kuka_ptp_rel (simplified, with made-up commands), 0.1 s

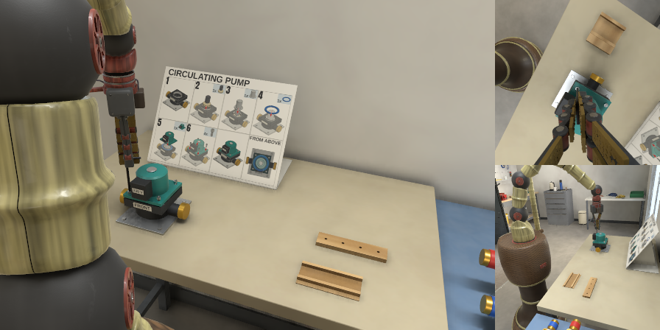R joints -46 15 25 92 0 48 87, 434 415 168, 1 1 -100, 66 75 1, 4. Torso joints 259. Base. Camera -78 -266 618, 72 49 -49, 58 -81 4

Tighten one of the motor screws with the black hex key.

PTP_REL {A1 -0.03, A2 -0.19, A3 0.10, A4 0.18, A5 0.04, A6 0.00, A7 12.69}
GRIP(0.0)
